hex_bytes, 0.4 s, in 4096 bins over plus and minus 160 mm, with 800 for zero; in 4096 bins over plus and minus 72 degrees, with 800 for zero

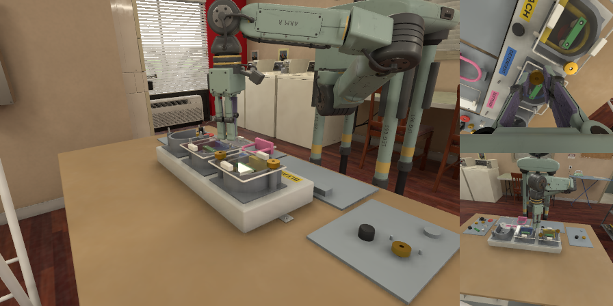R -6 166 615, 0 100 0, -46 0 -89, 24. Base. Camera 309, -1 34 94, 100 3 0

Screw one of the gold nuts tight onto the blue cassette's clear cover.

7FD7F9821800800800E0B800800800
